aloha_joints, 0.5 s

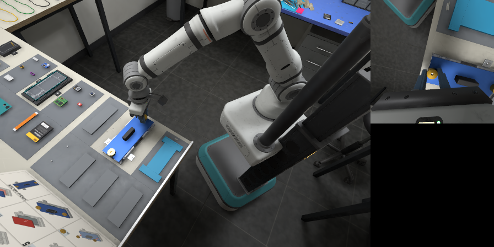R joints -74 36 91 0 54 24, 221 560 39, 0 -1 -100, -77 64 0, 27. Torso joints 442. Base. Camera -217 654 700, 44 -30 -85, -46 -88 7
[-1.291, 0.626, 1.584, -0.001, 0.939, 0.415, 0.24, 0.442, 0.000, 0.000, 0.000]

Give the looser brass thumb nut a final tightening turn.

[-1.288, 0.627, 1.584, -0.002, 0.939, 0.424, 0.44, 0.442, 0.000, 0.000, 0.000]
